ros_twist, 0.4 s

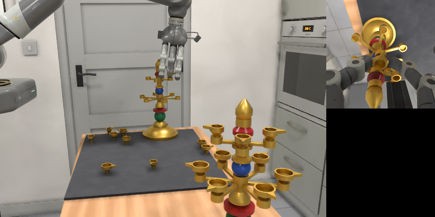R 700 131 281, -12 1 -99, -11 -99 0, 27, tips 0 -26 176, 30 95 176, 0 24 178, -30 95 176. Base. Camera 616 -1077 438, 4 97 -25, 100 -5 -2

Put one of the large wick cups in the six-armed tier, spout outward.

twist: {linear: {x: 0.003, y: -0.043, z: 0.077}, angular: {x: 0.00, y: -0.02, z: 0.00}}
gripper: {position: 0.042}
thumb: {thumb_x: 0.000, thumb_y: -0.017, thumb_z: 0.000}
index: {index_x: 0.000, index_y: 0.064, index_z: -0.039}
middle: {middle_x: 0.000, middle_y: 0.015, middle_z: 0.000}
ring: {ring_x: 0.000, ring_y: 0.067, ring_z: -0.042}
cmd_vel: {linear: {x: 0.000, y: 0.000}, angular: {z: 0.000}}
